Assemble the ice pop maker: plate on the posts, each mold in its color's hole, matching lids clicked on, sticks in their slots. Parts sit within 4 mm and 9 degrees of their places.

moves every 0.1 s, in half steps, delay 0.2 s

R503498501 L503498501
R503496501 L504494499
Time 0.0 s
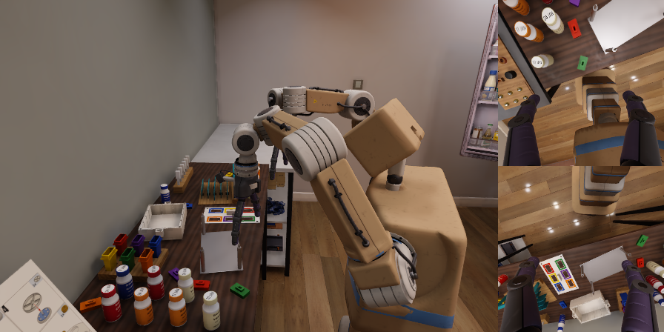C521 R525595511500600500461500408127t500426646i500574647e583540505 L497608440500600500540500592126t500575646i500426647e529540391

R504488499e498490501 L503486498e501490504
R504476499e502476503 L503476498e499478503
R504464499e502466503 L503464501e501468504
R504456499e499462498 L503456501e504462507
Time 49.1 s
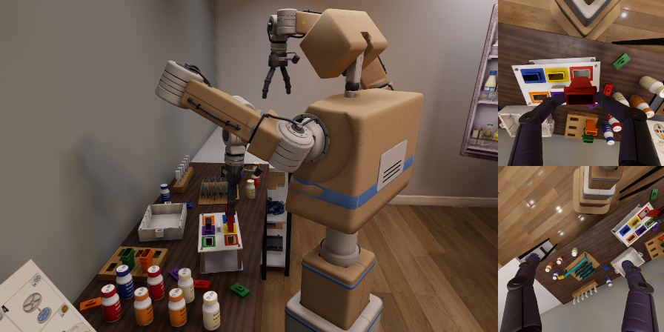C521 R525539564498600502433501426127t500426646i500574647e583485542 L484615479490599500512501401041t500528646i500471646e459518450

hold
L501498490500498500500
hold
L502496496500500500500
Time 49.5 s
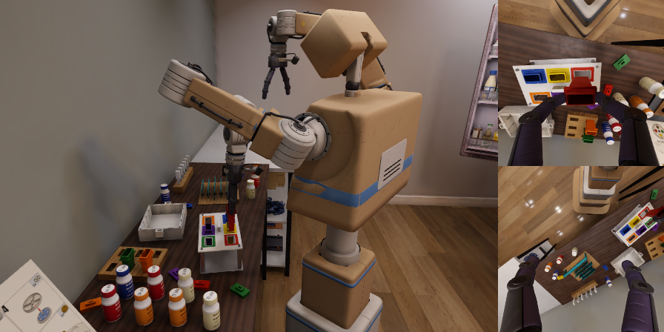C521 R526540567498600501433500425127t500426646i500574647e582486542 L484615481490599499512500401041t500528646i500471646e460518449

hold
hold
hold
hold
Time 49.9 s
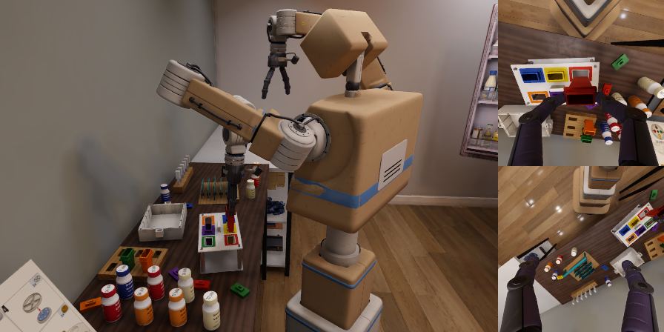C521 R525539566498600502433500425127t500426646i500574647e582486541 L484615480490599499512500401041t500528646i500471646e460518448

L503516498
L504532499
L503536501
L501530502
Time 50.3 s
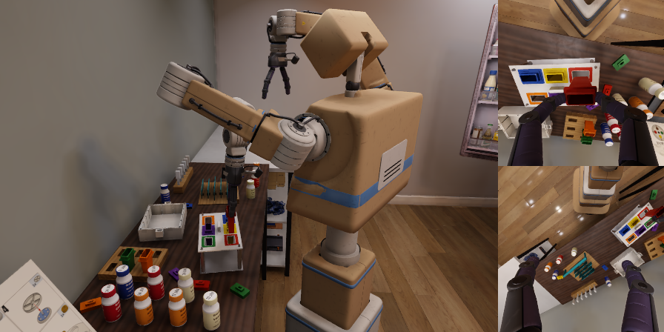C521 R526539566498600502433500425127t500426646i500574647e582486541 L484618480490599499512500401041t500528646i500471646e459519449

L503516501500502500500
hold
L504498499
hold
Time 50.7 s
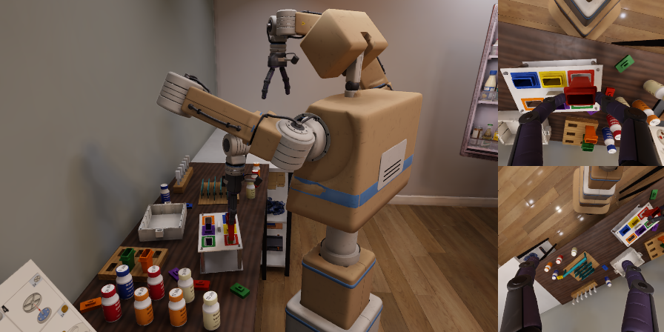C521 R525539566498600501433500425127t500426646i500574647e582486541 L484623480490600498512500401041t500528646i500471646e458524452

hold
L502502499503498501500
L502510496504498499500
L502524496
L503538498
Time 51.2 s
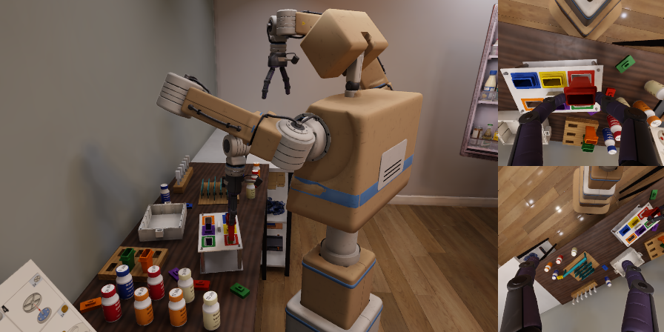C521 R526539566498600501433500425127t500426646i500574647e582486541 L484624480490600500512501401041t500528646i500471646e458525452

L503548501
L503552501
L503546498
L503536498
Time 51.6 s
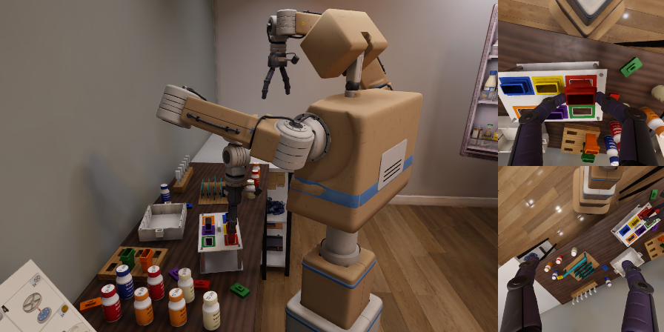C521 R526539566498600501433500425127t500426646i500574647e582486541 L484633480491600500512501401041t500528646i500471646e456532454

L503524501
L503514501e501510504
L503504501
hold
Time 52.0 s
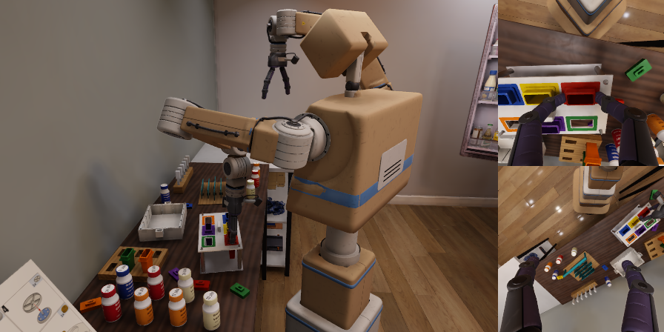C521 R526539566498600501433500425127t500426646i500574647e582486541 L484641480491600500512501401041t500528646i500471646e455540456

hold
Lt500490497i500516496
L502496499t500497499i500505499
Lt500501500i500499500
L503492498t500503500i500497500
L502474499500504500500t500504500i500495500
L497456499500508500500t500506500i500494500
